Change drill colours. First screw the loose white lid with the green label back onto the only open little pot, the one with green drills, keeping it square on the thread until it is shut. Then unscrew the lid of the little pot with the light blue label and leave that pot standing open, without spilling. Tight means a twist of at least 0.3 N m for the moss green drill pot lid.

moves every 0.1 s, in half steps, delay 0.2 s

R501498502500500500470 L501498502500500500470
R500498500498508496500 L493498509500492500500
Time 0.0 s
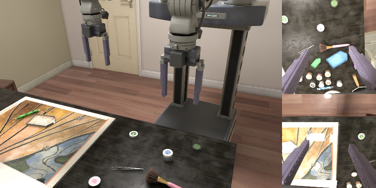C529 R453579456500600500587500451080e466516477 L520579385500600500587500450080e533516406

R502498499498518490500 L481498521500482500500
R501494497499538478500 L462498543500464500500
R503490497500556465500 L444498561500448500500
R502484495503570457500 L429498578500432500500
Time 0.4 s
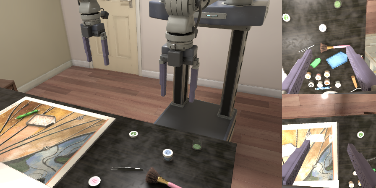C529 R453578456509600499577492437062e463516477 L515579390500600500594500465056e530516410

R502474495508576453500 L423498585500424500500
R503466492515578448500 L421498589500420500500
R503456492522578445500 L417498590500420500500
R503450492527572447500 L420498587498422501500
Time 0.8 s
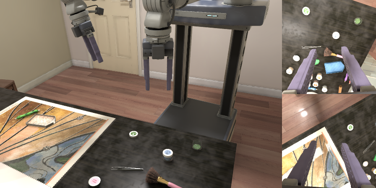C529 R453574454535593493538479410050e448516478 L503578404500600500600500508050e518516424

R504446494530566448500 L423498585498426501500
R502450495527552458500 L439498570501438502500
R503460497523538466500 L455498552501454502500
R503474497515522480500 L473498529501472502500
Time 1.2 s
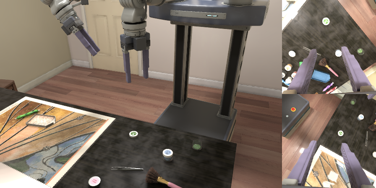C529 R454565453560579487490492401050e434516479 L488578420501600499585500553050e505516438

R504486498507510491500 L488498514500488500500
hold
hold
hold
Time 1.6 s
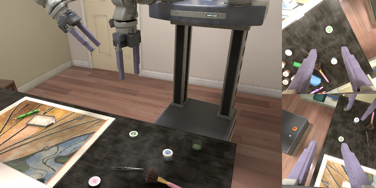C529 R454562452566574486479500402050e430516479 L484579424501600500577500564050e502516442

hold
hold
R503498501 L504498500
hold
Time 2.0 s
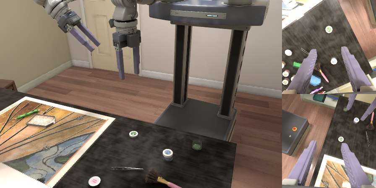C529 R454562452566574486480500402050e430516479 L484578424500600500577500563050e502516441

hold
hold
hold
R503502501e500506500 L500504500e502506499
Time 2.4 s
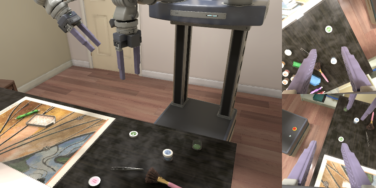C529 R454562452566574486480500402050e430516479 L485578424500600500577500563050e503516441

R503512501e500516500 L500514500e502516499
R503524501e500528500 L501526502e502528499
R500536500e500538500 L503536501e503538501
R500544500e500544500 L503544501e502544499
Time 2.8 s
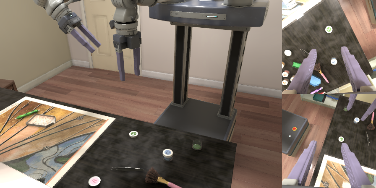C529 R454565452566574486480500402050e430518479 L485581424500600500577500563050e503518441

R500554500e504548498 L502554499e502548499
R503562501e508550499 L500562500e502550499
R503560501e508550499 L500562500e500550500
R503554501e503550501 L501560502e500550500
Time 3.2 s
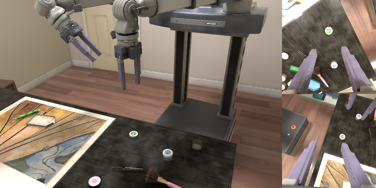C529 R454575452565575486480500402050e431528479 L485591424500600500577500563050e503528441

R501554502e500550500 L501562502e503550501
R501554502e500550500 L503560501e503550501
R501554502e500550500 L503560501e502550499
R502552499e500550500 L503560501e502550499
